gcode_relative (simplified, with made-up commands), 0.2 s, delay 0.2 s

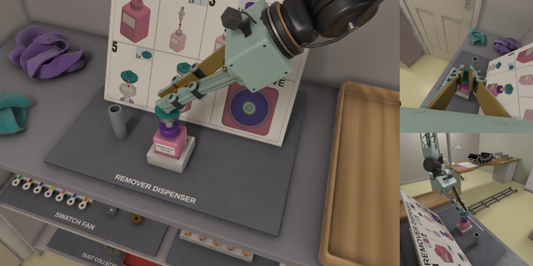R 926 -215 203, 73 19 -65, 25 -97 1, 15. Camera 719 225 668, 20 -61 -76, -95 -32 1

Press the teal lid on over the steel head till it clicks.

G91 G1 X-0.2 Y0.4 Z1.6 A0.0 B0.0 C0.0 S8.2
